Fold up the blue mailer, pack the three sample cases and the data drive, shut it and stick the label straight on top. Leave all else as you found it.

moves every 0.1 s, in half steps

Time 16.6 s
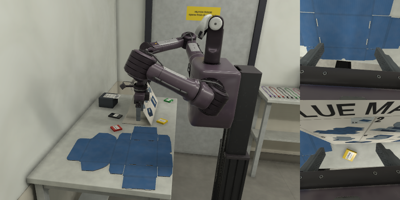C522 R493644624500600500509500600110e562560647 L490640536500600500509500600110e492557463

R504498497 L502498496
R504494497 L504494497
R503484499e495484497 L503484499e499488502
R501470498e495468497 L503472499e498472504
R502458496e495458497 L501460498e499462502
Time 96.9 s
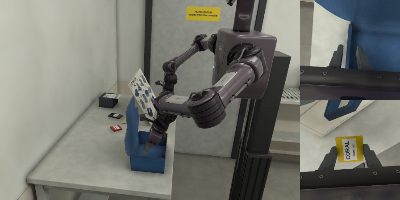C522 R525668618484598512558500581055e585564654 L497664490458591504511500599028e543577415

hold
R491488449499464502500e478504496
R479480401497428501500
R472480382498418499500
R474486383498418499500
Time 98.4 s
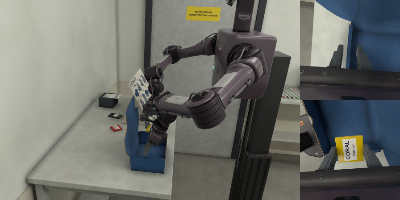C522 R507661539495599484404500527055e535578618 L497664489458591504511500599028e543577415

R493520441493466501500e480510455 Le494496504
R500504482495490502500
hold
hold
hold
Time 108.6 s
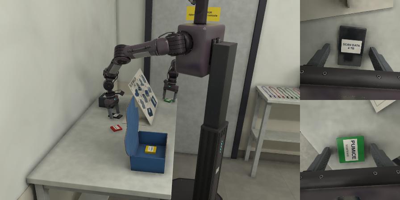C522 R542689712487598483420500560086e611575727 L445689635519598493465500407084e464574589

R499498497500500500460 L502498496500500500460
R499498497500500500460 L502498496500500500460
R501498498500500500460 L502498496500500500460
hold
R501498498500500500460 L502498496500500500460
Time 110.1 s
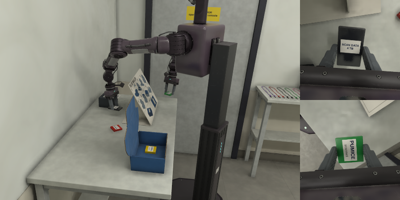C522 R542672712487598484420499560055e616569728 L445672635519598493464500407053e460565584

R501446498 L503444495
hold
R498500499
L500500500
R502498496
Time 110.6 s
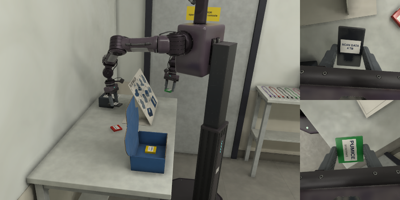C522 R542668713487598483420500560055e618566728 L445668635520598492464500407053e459561582

hold
L503498495
L503498495
hold
hold
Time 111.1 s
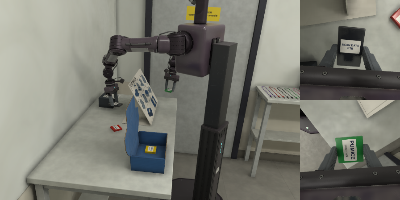C522 R542668712487598483420500560055e618566728 L445668634519598492464500407053e459561581

L501500452503480495500
L500500402504460487500
L496500378505454485500
L495500378505452485500e505498389
L495500380503452484500
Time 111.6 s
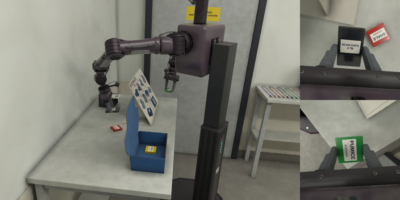C522 R542667712487598483420500560055e618566728 L444668611530595504498505400053e458561555

L495500386503454484500
L495502386502454486500
L493502386502454487500
L491502385503456490500
L489502384503458490500
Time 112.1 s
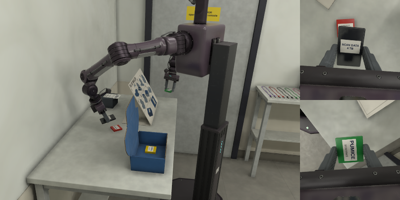C522 R542668712487598483420500560055e618566728 L441669576536590523545505411053e467561529

L487502383502460492500
L487504385501460494500
L487506385501462498500
L487504385500464500500
L487504385501466503500
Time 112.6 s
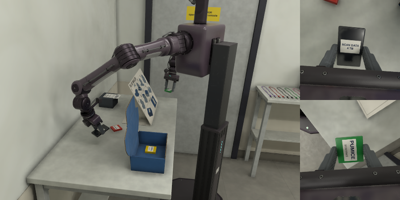C522 R542668712487598483420500560055e618566728 L436670544528588537575504434053e476561515

L489506384500468504500
L492506383499472506500
L495504382497474510500
L502502381498476514500
L510500383498478514500
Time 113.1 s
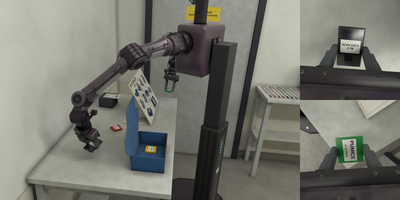C522 R542668712487598483420500560055e618566728 L434672510510590541589511455053e484559508

L520498385495480515500
L529496390493484514500
L540492395493486514500
L548490395490488515500
Re497500501 L562486399489488514500e549484472
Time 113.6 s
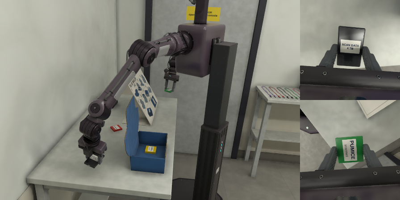C522 R542668712487598484420500560055e617566728 L442671482494593536592519466053e493554501

L572484406489490513500
L585482416489492508500
L593480423488492506500
L602478436488490501500
L608476450487490498500
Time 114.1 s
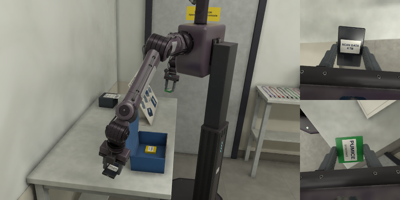C522 R542667712487598484420500560055e617566728 L468666458485596524594522473053e509546494

L613476472488490497500e560450491
L614478497490490493500
L602482529494490490500
L586488557497490488500
L564496584500490487500
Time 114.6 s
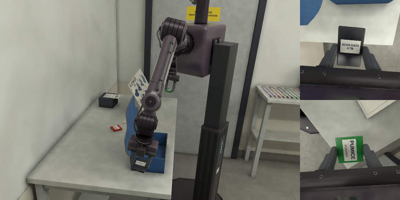C522 R542668712487598484420500560055e617566728 L495662464491598515597512481053e522531494

L546500602503492488500
L532504613505492489500
L523506618506494487500
L516508619508494488500
L511508612507494490500
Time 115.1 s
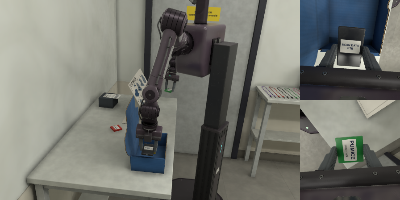C522 R542668712487598483420500560055e617566728 L502664496500598520599502488053e522523497

L506504570505498494500
hold
L503500499
hold
hold
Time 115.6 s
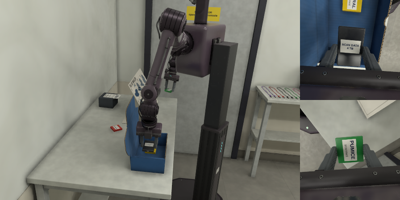C522 R542667712487598484420500560055e617566728 L502664501502598521599500488053e521523498

hold
L501500503
L500500504
hold
hold
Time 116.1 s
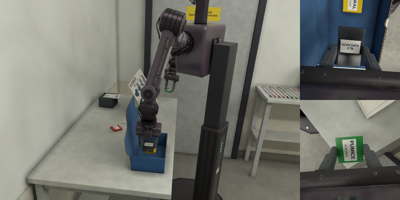C522 R542668712487598483420500560055e617566728 L502664502502598521599500488053e521523498

L503530504500498500500
L503560508
L501572507
L502570501
L501560498
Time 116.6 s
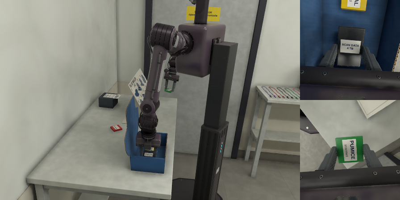C522 R542668712487598483420500560055e617566728 L502679503502598522599500489053e513536495

L501546498
L502532501e461528508
L504522502499500502514e464522510
L504512500498500499513
hold
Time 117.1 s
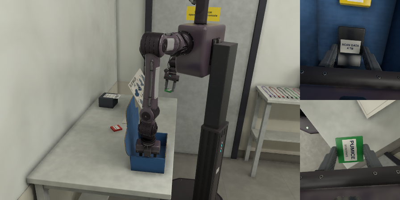C522 R542668712487598483420500560055e617566728 L502688503503598521599500489053e504544496

hold
hold
hold
L502492501
L502454501e520456501
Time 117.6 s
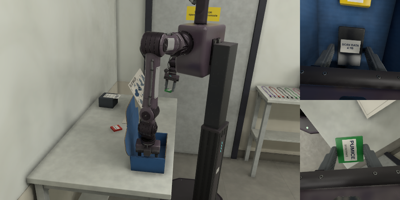C522 R542668712487598484420500560055e617566728 L502686504503598521599500489066e504544496

L504414500e540418504
L504396500
L503400493502500501520
L508432451504502502500
L509466407503502504500
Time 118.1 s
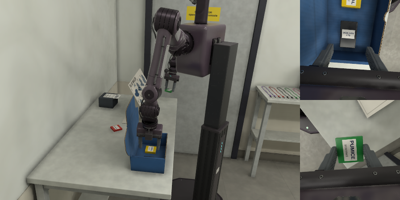C522 R543668712487598483420500560055e617566728 L503664496502598521599501488077e516523499

L504480386503502504500
L497484386505504503500
L481486396505506504500
L459488409504506506500
L432496434505508504500
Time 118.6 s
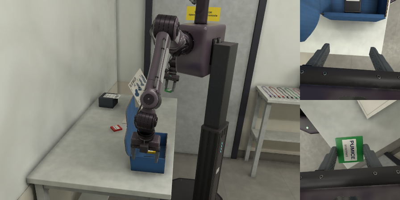C522 R542667712487598484420500560055e617566728 L496660468499597525599505484086e515528497

L408502456505510504500
L394510480505510507500
L390516503505510507500
L391520523505512507500
L396522537506514505500
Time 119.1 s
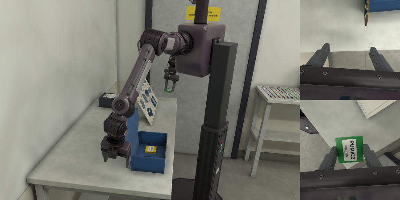C522 R542667712487598484420500560055e617566728 L466664468497595532596512473086e504542497

L404524552506514505500
L415528566508516506500
L434530582507520503500
L452528595507522503500
L478524607505522503500
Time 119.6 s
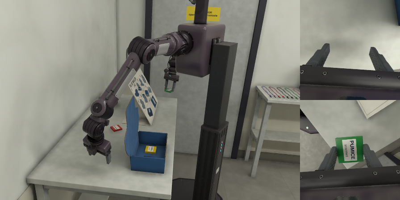C522 R542668712487598484420500560055e617566728 L446673490501592539589517458086e493551501

L497518612502524501500
L510512613497522501500
L514508613497520501500
L517504612496520500500
L517504612494520499500e497506501
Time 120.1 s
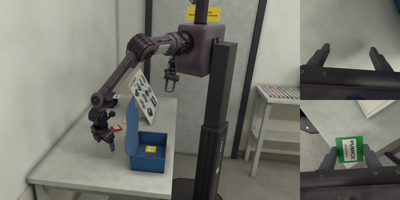C522 R542668712487598483420500560055e617566728 L449676521508593535578516440086e492549502

L516502614494518499500e495514502
L512498614493516501500
L510498613491516500500
L510498613490516497500
L507496614489516499500
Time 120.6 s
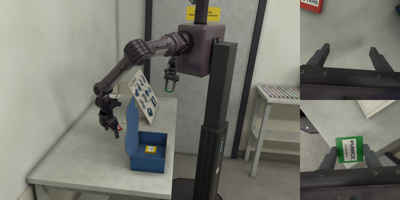C522 R542668712487598484420500560055e617566728 L452676553514596525567510427086e488554505

L504496613491516500500
L504496613491516500500
L504496611489516499500
L502496612489516499500
L499496604489514499500
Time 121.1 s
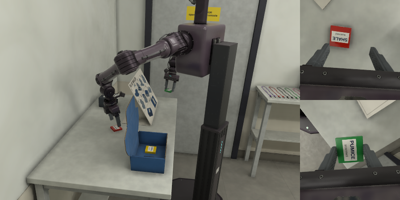C522 R542668712487598483420500560055e617566728 L453675584517598514555502417086e476568518

L500496564
hold
L504498497
hold
hold
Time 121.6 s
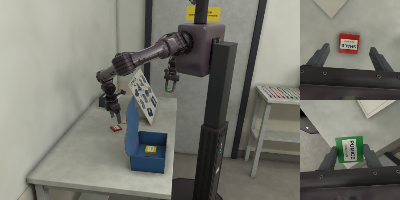C522 R542667712487598484420499560055e618566728 L453675589517598512554500416086e472572524

hold
R501500503
R501500503
hold
R501498498
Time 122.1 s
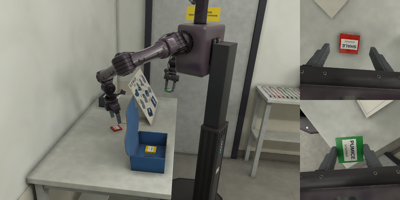C522 R542668712487598483420500560055e617566728 L453675590518598512554500416086e472572524

hold
hold
L502528501e493510514
L501554503e491522524
L500550500e491520522
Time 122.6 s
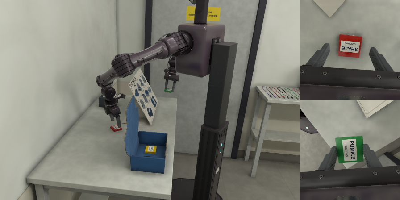C522 R542668712487598483420500560055e617566728 L453682590518598511554500416086e471574526

L501536498e494514517
L501528498e498516514
L504526497
L503516499
hold
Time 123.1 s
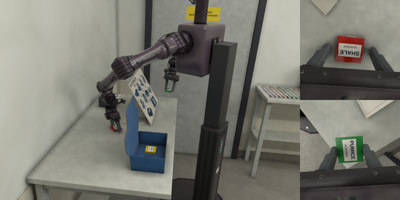C522 R542668712487598483420500560055e617566728 L453689590518598512554500416086e471578529

hold
L501498498500502500460
L501498498500502500460
L503498499500500500460
hold
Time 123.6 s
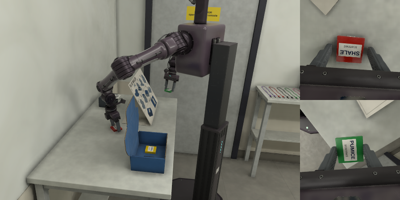C522 R542668712487598483420500560055e617566728 L453689590518598511553500415069e471578529

L503498499500500500460
L501498498500500500460
L500498500500500500490
L502498501499500502490
L503498499499500502490
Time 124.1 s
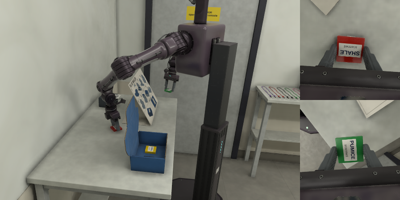C522 R542668712487598483420500560055e617566728 L453689590517598511553500415055e471578529

hold
L501492498
L501458498
L503422499
L503406499
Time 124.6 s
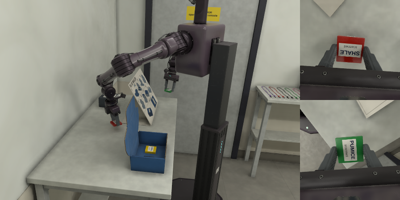C522 R542668712487598483420500560055e617566728 L453677590517598511553500415055e471574526

L503410499501500498500
L503444499
L503482499
hold
hold
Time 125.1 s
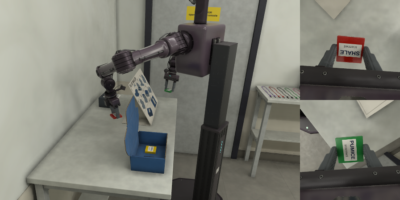C522 R542668712487598483420500560055e617566728 L453668590518598511553500415055e472569523

R474488472 L466506479500496500500
R445478443 L430512457500492500500
R435474433501498498500 L419514448502492501500
R438476439 L422512445502492501500
R465484463 L428508447500492500500
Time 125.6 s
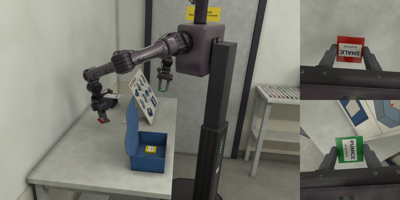C522 R527662699488598484419500559055e604569729 L433671578518598513559500419055e471570524

R493494488 L436506454499494502500
L446504461499494502500
L452502466499494502500
L470500479
L493500492
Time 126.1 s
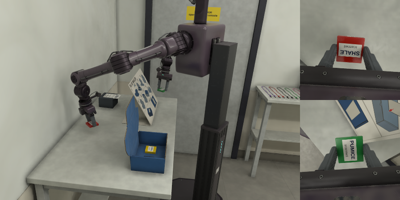C522 R527662698488598483419500559055e603570729 L421672570517598514562500422055e469572530

hold
hold
hold
hold
L504496502
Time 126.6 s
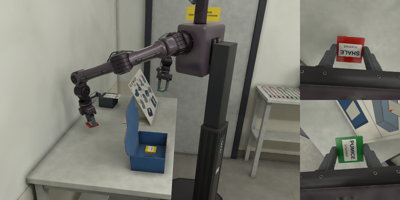C522 R527662698488598483419500559055e603570729 L421673570516598513562500422055e469572529

R504498500
hold
L504498500
hold
hold
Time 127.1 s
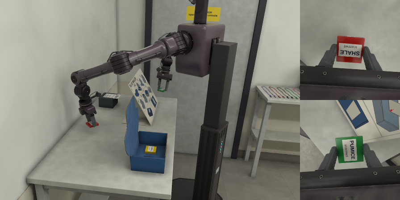C522 R527662698488598483419500559055e603570729 L421672570516598513562500422055e469572529

B498501501
B494506506
B487512512
B479517518
B472523524
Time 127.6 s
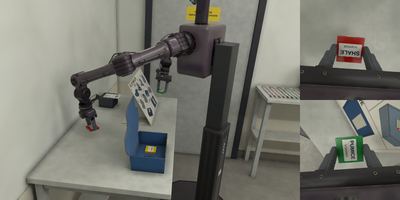C522 R525662688489598482417500555055e601569723 L425672555516598514566500425055e473572518

L504498491 B467528530
B462532534
B457535538
R502500501 B453538541
B450540544
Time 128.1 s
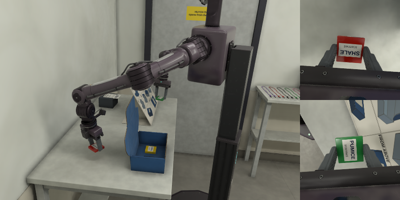C522 R522662650491598481410500543055e592570697 L441672503514598516576500435055e493572477

B448542546
B447543547
B448542546
B449541545
B451540543
